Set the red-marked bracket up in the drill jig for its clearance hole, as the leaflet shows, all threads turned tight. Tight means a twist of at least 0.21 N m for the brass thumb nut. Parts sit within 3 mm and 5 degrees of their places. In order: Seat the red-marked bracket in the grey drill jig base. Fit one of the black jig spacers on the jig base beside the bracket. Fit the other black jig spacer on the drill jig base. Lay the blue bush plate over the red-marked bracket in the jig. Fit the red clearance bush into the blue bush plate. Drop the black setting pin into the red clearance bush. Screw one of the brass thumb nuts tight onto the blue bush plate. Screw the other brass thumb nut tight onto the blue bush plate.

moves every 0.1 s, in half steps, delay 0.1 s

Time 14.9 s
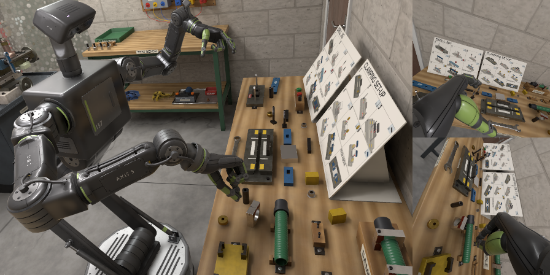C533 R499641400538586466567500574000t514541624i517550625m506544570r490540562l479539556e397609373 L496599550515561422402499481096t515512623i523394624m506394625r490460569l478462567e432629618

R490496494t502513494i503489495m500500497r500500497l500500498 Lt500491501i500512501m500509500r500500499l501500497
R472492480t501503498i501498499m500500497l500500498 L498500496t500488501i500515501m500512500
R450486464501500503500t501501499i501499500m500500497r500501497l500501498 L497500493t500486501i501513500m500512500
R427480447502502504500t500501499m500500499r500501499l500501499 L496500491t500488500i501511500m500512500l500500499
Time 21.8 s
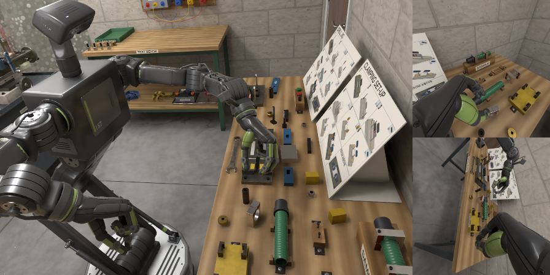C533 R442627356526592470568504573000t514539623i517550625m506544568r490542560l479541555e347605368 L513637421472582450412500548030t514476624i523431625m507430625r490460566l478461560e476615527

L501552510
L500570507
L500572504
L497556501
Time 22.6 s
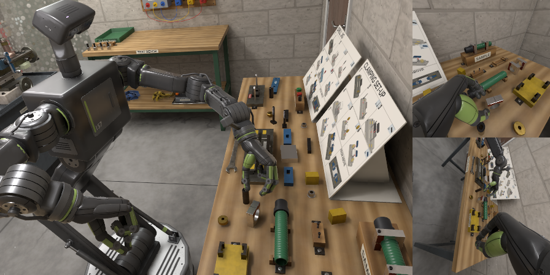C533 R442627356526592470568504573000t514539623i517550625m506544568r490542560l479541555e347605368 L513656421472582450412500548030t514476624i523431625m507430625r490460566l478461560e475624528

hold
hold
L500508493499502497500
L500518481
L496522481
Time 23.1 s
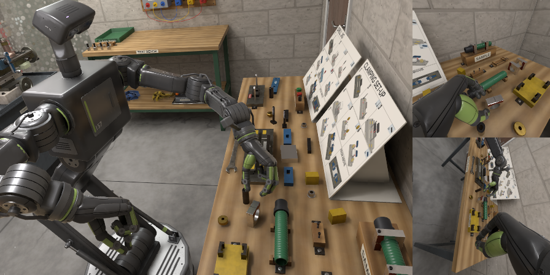C533 R442627356526592470568504573000t514539623i517550625m506544568r490542560l479541555e347605368 L514657421473582450413501549030t514476624i523431625m507430625r490460566l478461560e475624527

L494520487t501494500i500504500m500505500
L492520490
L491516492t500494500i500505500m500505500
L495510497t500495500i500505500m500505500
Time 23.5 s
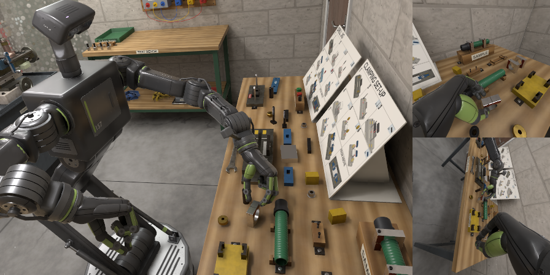C533 R442627356526592470568504573000t514539623i517550625m506544568r490542560l479541555e347605368 L513662416473582450413501549023t515472625i523434625m507434625r490460566l478461560e473627523

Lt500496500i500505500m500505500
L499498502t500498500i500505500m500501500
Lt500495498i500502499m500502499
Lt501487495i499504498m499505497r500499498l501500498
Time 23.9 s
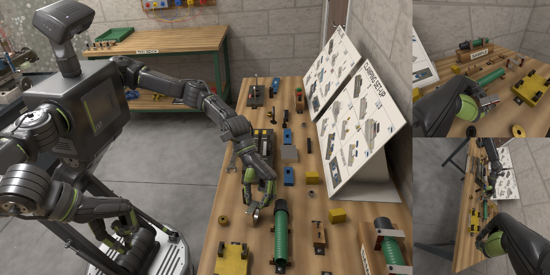C533 R442627356526592470568504573000t514539623i517550625m506544568r490542560l479541555e347605368 L512664416473582450413501549017t515469625i524438626m507437626r490460566l478461560e472627522

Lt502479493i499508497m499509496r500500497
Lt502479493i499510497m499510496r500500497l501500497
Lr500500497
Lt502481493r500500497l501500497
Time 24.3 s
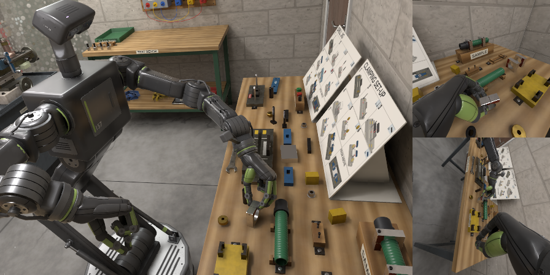C533 R442627356526592470568504573000t514539623i517550625m506544568r490542560l479541555e347605368 L512664415473582450413501549014t515466624i524438625m506438625r490460563l479461557e472627522

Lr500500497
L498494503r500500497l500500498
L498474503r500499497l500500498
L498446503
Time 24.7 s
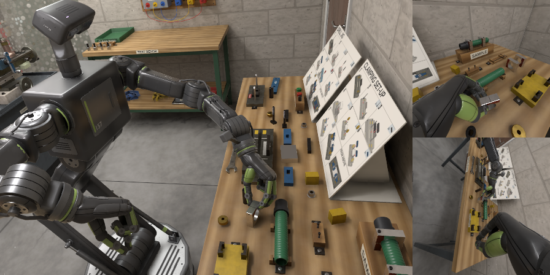C533 R442627356526592470568504573000t514539623i517550625m506544568r490542560l479541555e347605368 L512664415473582450413501549014t515467624i524438625m506438625r490460560l479461554e472627522

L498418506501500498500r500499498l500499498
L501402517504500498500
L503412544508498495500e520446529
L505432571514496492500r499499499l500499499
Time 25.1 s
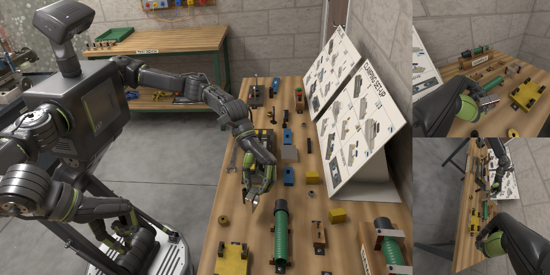C533 R442627356526592470568504573000t514539623i517550625m506544568r490542560l479541555e347605368 L512648417474583451413501549014t515467624i524438625m506438625r490459557l479460552e474620524

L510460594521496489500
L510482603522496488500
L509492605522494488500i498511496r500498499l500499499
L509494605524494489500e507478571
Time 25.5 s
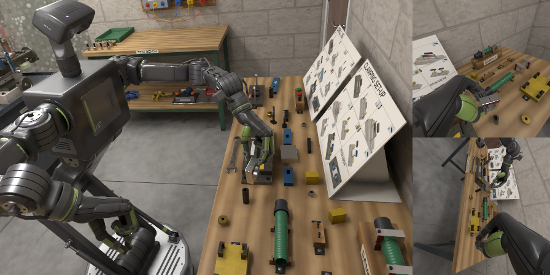C533 R442627356526592470568504573000t514539623i517550625m506544568r490542560l479541555e347605368 L514639435482591462411502546014t515467624i524438625m506438625r490458556l478459551e479612538

L509494605525494490500e504474564
L509494605525496490500e501476562
L509496605524496489500e498482563
L510494603524494489500e494482562
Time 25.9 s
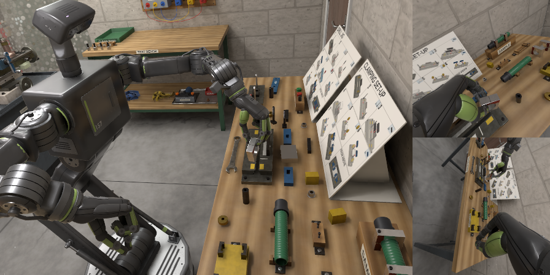C533 R442627356526592470568504573000t514539623i517550625m506544568r490542560l479541555e347605368 L517638458491597478409501542014t515467624i524438625m506438625r490457556l478458550e479607553

L512494605525494490500e492482558
Rt501503500i500496499 L512494605525496490500e489484559
L510494603525496490500e486482555
Ri501496499 L509494605525494490500
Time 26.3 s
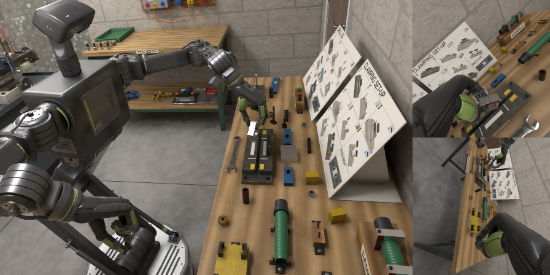C533 R442627356526592470568504573000t514539624i517550625m506544568r490542560l479541555e347605368 L520638484501600498408502538014t515467624i524438625m506438625r490457556l478458550e476603570

Rt501504499 L509494605524494492500
L510494603524494492500
L510496603524494492500
L512494602524494492500
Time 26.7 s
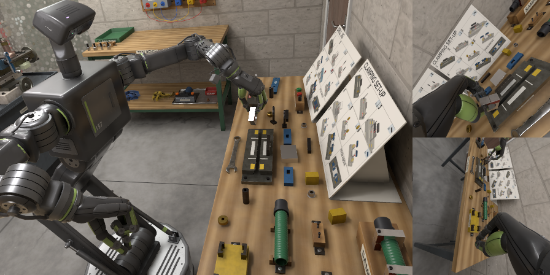C533 R442627356526592470568504573000t514539624i517550625m506544568r490542560l479541555e347606367 L522637505507599514406501535014t515467624i524438625m506438625r490457556l478458550e473602580

L510496603527494491500e475488548
L510496603527494491500
L512496605524494492500
Rt501503499 L512496605523494493500
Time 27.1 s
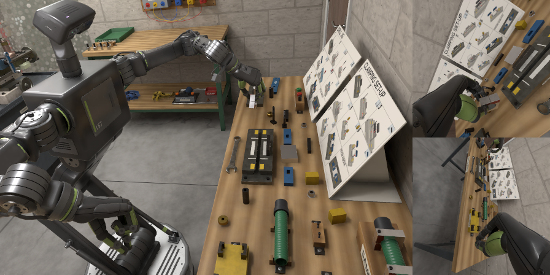C533 R442627356526592470568504573000t514539624i517550625m506544568r490542560l479541555e347605368 L525636528512594533405501531014t515467624i524438625m506438625r490457556l478458550e467600591

L510496603526494493500
L510496603526494493500
Ri501497499 L510496603526494493500
L510498603526494493500e463498540
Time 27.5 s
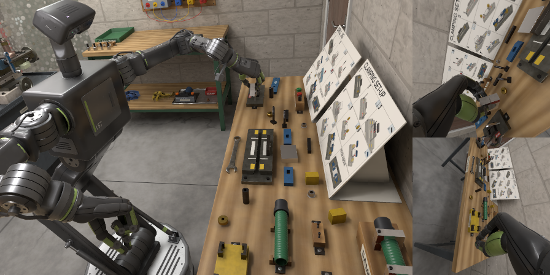C533 R442627356526592470568504573000t514539624i517550625m506544568r490542560l479541555e347605368 L527635551515585551404501527014t515467624i524438625m506438625r490457556l478458550e460601600

Re499498502 L510498603525494494500
Rt501504499i500498499 L512496602525496494500
Rr500500501 L513498603526494493500
Ri500499500 L512502602526494493500
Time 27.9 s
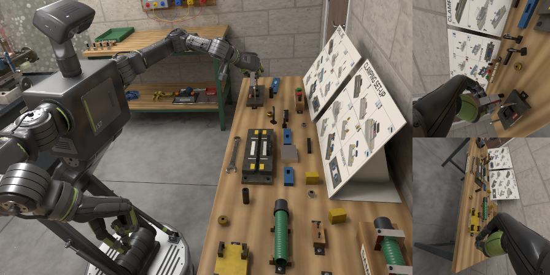C533 R442627357526592470568504573000t514538624i518549625m506544568r490542560l479541555e347605368 L530635574516573566403501523014t515467624i524438625m506438625r490457556l478458550e452602609

Rm500500501l500499501 L511514592522496495500
Rt501504499 L509532579519496496500
L504550554514496497500
Rt500504498 L502560527508498498500
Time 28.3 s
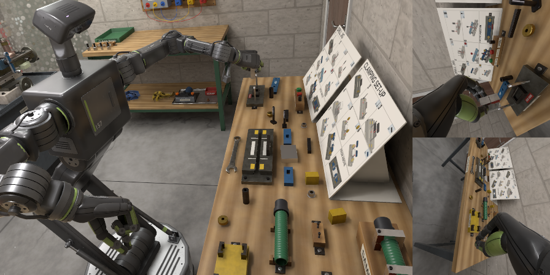C533 R442627357526592470568504573000t514539624i518550625m506544569r490541561l479540556e347605368 L532638595516560579402501519014t515467624i524438625m506438625r490457556l478458550e445605614

Rm500500499l500500499 L501562510
L499558502t501481493i498511496
Rr500500499 L497542501
L497524501
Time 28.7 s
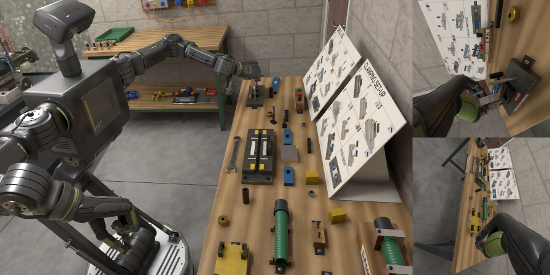C533 R442627357526592470568505573000t514539623i518550625m506544568r490541561l478540555e347605368 L533652599515557581402500518014t515467624i524438625m506438625r490457556l478458550e445607614

Rt501503499 L497510501
L498502499
hold
L498498499
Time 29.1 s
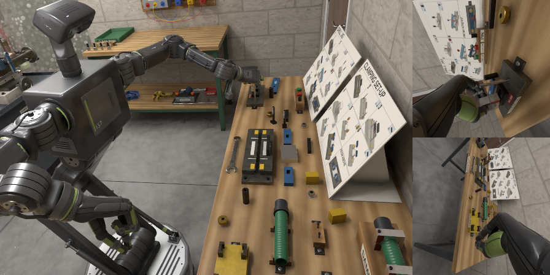C533 R442627357526592470568505573000t514539623i518550625m506544568r490541560l478540555e347605368 L533656599515557581402501518014t515467624i523438625m506438625r490457556l478458550e446608614

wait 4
L498498499
Ri500499499
hold
hold
hold
L499486497502500497500
L502476494506500494500
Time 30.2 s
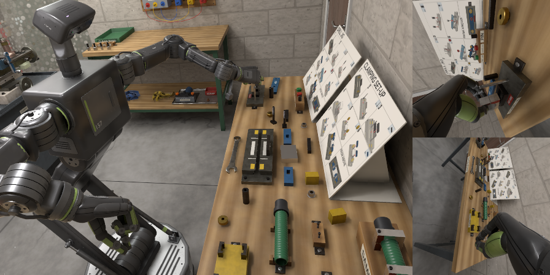C533 R442627357526592470568505573000t514538624i518548625m506544568r490541560l478540555e347605368 L533656598515557581402501518014t515467624i523438625m506438625r490457556l478458550e446608613

L503486495506502494500
Ri500501500 L502504497505502496500
Rt500503499 L500510500
hold
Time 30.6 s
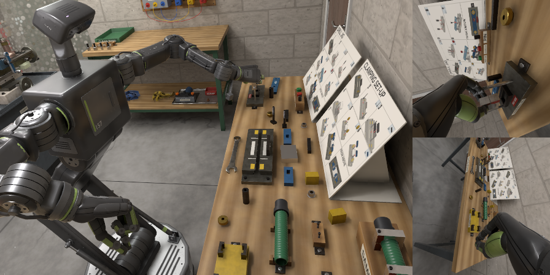C533 R442627357526592470568505573000t514538624i518548625m506544568r490541560l478540555e347605368 L533654597518553583402503519014t515467624i523438625m506438625r490457556l478458550e447609613

hold
L497498501
hold
hold
L501506498
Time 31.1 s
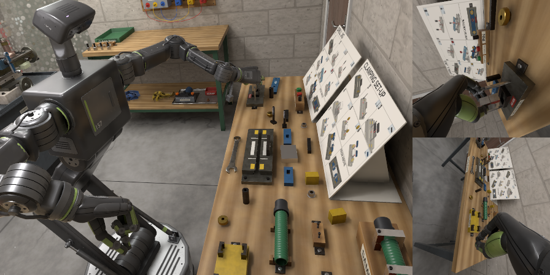C533 R442627357526592470568505573000t514537624i518548625m506544568r490541560l478540555e347605368 L533655597518553583402503519014t515467624i523438625m506438625r490457556l478458550e447609613

L504512498503500499500
L504514498
L503514499
L500514500
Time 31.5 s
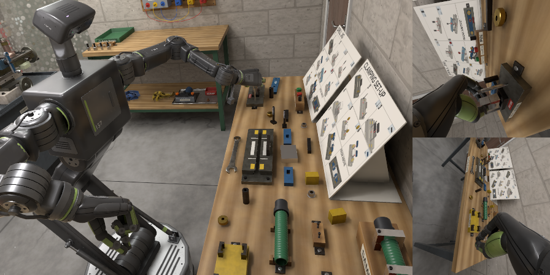C533 R442627357526592470568505573000t514537624i518548625m506544568r490541560l478540555e347605368 L535657597518552584402503519014t515467624i523438625m506438625r490457556l478458550e448609612

L497512501
L497510501
L500510500
L500508500
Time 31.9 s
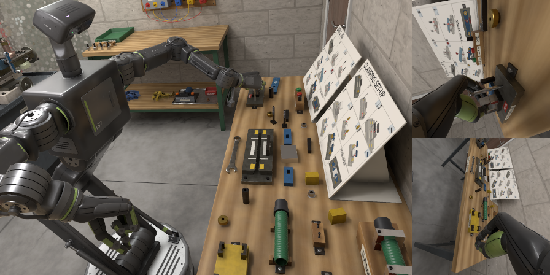C533 R442627357526592470568505573000t514537624i518548625m506544568r490541560l478540555e347605368 L535661597518552584402503519014t515467624i523438625m506438625r490457556l478458550e449610611

hold
L497500501
Ri501502500
L497498501
Ri500502500 Lt503482493m500510495
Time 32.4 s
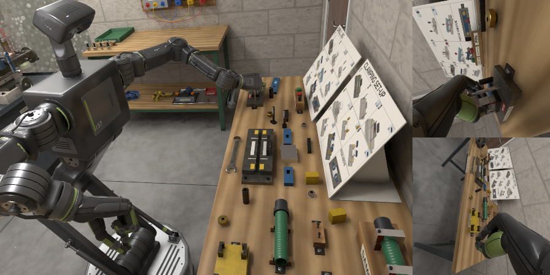C533 R442627357526592470568505573000t514538624i519548625m506544568r490541560l478540555e347605368 L535662597518552584402503519014t514467624i523439625m506438625r490457556l478458550e449611611

Lt502486496i499508498m500508497
Lt501495499i500503499m500503499
Ri500502500 L499498502500498500500t500501500i500499500m500499500
Ri500502500 Lt500503500i500497500m499497500
Ri500502500 L497498501500502500500t500504500i500495500m499495500
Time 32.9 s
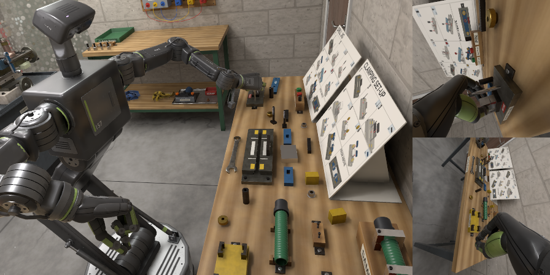C533 R442627357526592470568505573000t514538624i518548625m506544568r490541560l478540555e347605368 L535662597517552584402503518017t514469624i524437625m506437625r490457556l478458550e450611611

Rt501503499i500502500 L497496501500502500500m500496500
Ri500502500 L497490501t500503500i500498500r500501502l500501501
Ri500502500 L498470499i500499500r500502504l500501503
Ri500502500 L498454496497504501500t501502500r500504505l501502506
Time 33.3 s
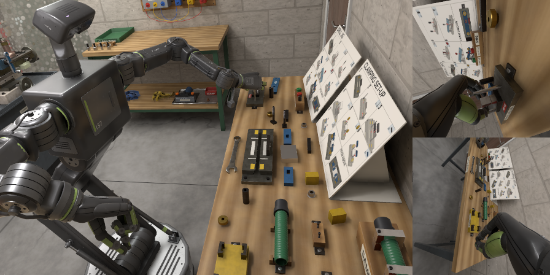C533 R442627357526592470568505573000t514537623i519548625m506544568r490541560l478540555e347605368 L534660597518552584402503519025t514473624i524433625m506432625r490457557l478459551e449611611

Rt500503499i500502500 L493448484492516502500r500502506l501500504
Ri500502500 L489450472487528506500r500500504l501500502
Ri500502500 L485456467484532507500r500499503l500500502
Ri500502500 L485464467484532507500r500500502
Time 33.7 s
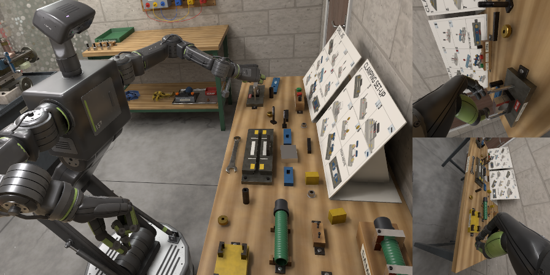C533 R442627357526592470568504573000t514537623i519548625m506544568r490541560l478540555e347605368 L534650592528558576406502533026t515474624i524433625m506432625r490460563l478460556e444608615

Ri500502500 L489472472487526506500r500500502
Ri500502500 L493480481491518506500r500500502l500500502
Ri500502500 L498488492495510504500
Ri500502500 L499496497497504501500i500499500
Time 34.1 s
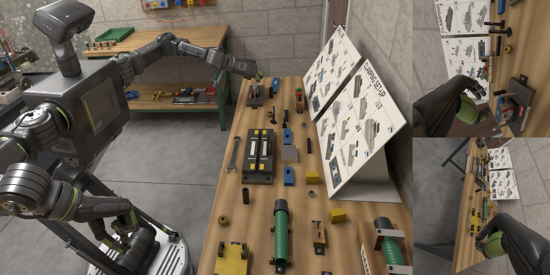C533 R442627357526592470568504573000t514537623i519548625m506544568r490541560l478540555e347605368 L532645586538565566413502549026t515474624i524433625m506432625r490460566l478460558e438607618

Ri500502500 Ll501501501
Ri500502500
Ri500502500
Ri500502500
Ri500502500 L499500502
Ri500502500
Ri500502500 L499500502
Ri500502500
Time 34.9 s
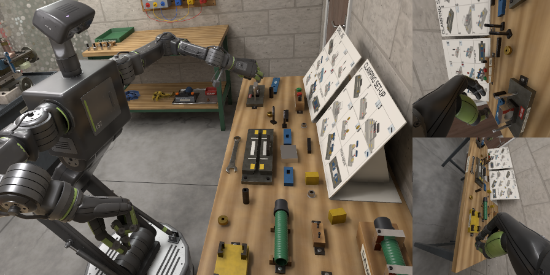C533 R442627357526592470568505573000t514537623i519548625m506544568r490541560l478540555e347605368 L532645586538566565413502549027t515474624i524432625m506432625r490460566l479461560e438607619

Ri500502500
Ri500502500
Ri500502500 Lt500501501i500498501
Ri500502500 Lt500509502i499489503m499508494
Ri500502500 Lt500522502i496476502m499519478
Ri500502500 Lt500531499i496469498m500521463
Lt500529497i494475496m500512461
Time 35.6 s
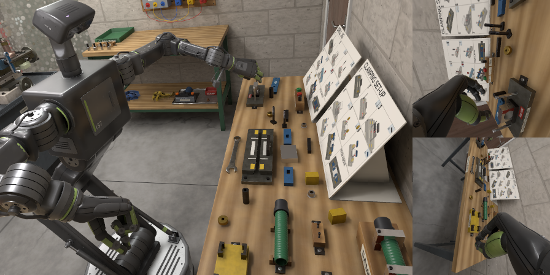C533 R442627357526592470568505573000t514537623i519548625m506544568r490541560l478540555e347605368 L532645586538566565413502549038t515484626i522419628m505443617r490460566l479461560e438607619

Li494486496m501505473
Li496495498m501501488
Lm501501495
hold
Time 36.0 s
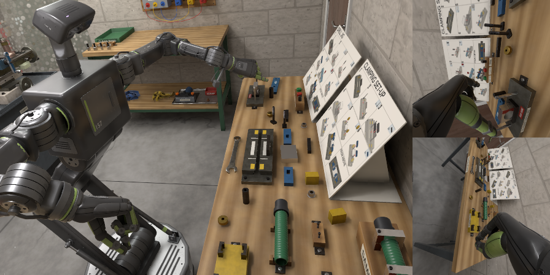C533 R442627357526592470568504573000t514537623i519548625m506544568r490541560l478540555e347605368 L532645586538566565413502549071t515512623i515396624m506456576r490460566l479461560e438607619

hold
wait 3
L493498477499508502500t500483502i500512501
L486500451498516503500
L477500424496526502500i500511500
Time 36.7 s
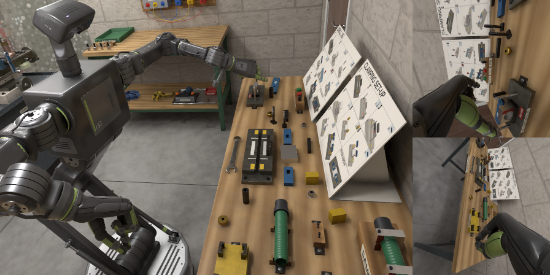C533 R442627357526592470568505573000t514537623i519548625m506544568r490541560l478540555e347605368 L532645584539566564414502551066t515509624i515399625m507456574r490460566l479461560e438607619

L474500406495532504500t500491499i500509499
Re500502500 L474500399495534504500t500491500i500511500e519492488
L474502399495534504500t500489500i500512500
L474502399495534504500t500489500i500512500
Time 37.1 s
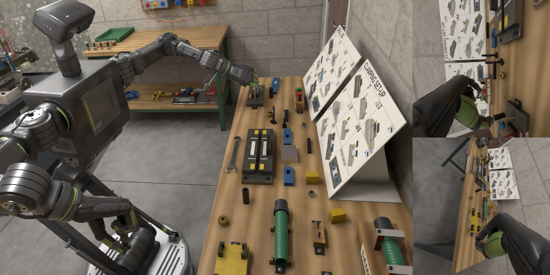C533 R442627357526592470568504573000t514537623i519548625m506544568r490541560l478540555e347605368 L528646564550569552427501569040t515491625i515416625m507456574r490460566l479461560e441606617

L474504399496534507500t500491500i500506500
L473502400496534507500t500493500i500505500
L475500401496534507500t500498500i500503500
L474500399497536505500e538490465
